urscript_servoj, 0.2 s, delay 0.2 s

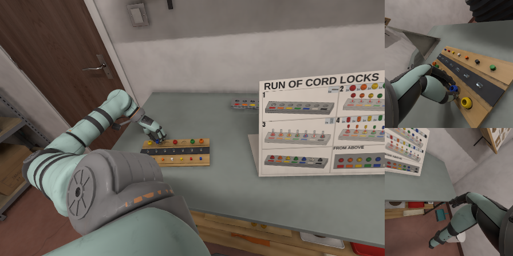R joints 107 83 -69 132 -128 100 -134, 429 -185 278, 0 0 -100, 100 0 0, 81, tips 13 -10 103, 18 89 104, 3 90 105. L joints -46 49 54 97 140 -101 -49, 138 584 32, 0 0 -100, -74 67 0, 13, tips 12 -26 105, 21 -52 106, 6 -52 105. Torso joints 226. Base. Head 62 39. Camera 106 77 515, 26 68 -68, 88 -46 -13
servoj([1.8749, 1.4430, -1.1970, 2.3101, -2.2302, 1.7436, -2.3438]) # right
rq_move(0) # right
set_thumb([0.013, -0.010, 0.103]) # right
set_index([0.018, 0.089, 0.104]) # right
set_middle([0.003, 0.090, 0.105]) # right
servoj([-0.8070, 0.8637, 0.9435, 1.6961, 2.4428, -1.7704, -0.8585]) # left
rq_move(215) # left
set_thumb([0.012, -0.026, 0.105]) # left
set_index([0.021, -0.052, 0.106]) # left
set_middle([0.006, -0.052, 0.105]) # left
set_torso([0.226])
set_base([0.000, 0.000, 0.0000])
set_head([1.0906, 0.6875])

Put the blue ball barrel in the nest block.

servoj([1.8748, 1.4417, -1.1976, 2.3088, -2.2307, 1.7436, -2.3440]) # right
servoj([-0.7969, 0.9569, 0.9571, 1.7562, 2.4072, -1.6575, -0.6931]) # left
rq_move(255) # left
set_thumb([0.013, -0.029, 0.104]) # left
set_index([0.020, -0.049, 0.105]) # left
set_head([1.0890, 0.6871])
